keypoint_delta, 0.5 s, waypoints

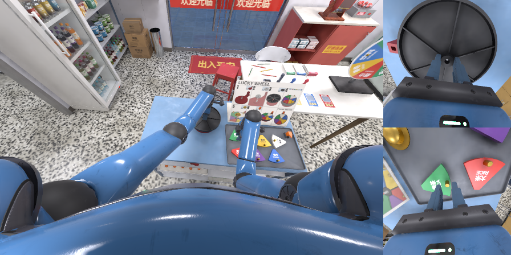R 306 750 365, 0 100 0, -7 0 -100, 25. L 93 720 507, 0 100 0, -17 0 -98, 31. Base. Camera 809, 0 87 50, 100 0 0

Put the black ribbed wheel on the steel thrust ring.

R500513499501500500501500500 L501511499505501531494501471 B500500500
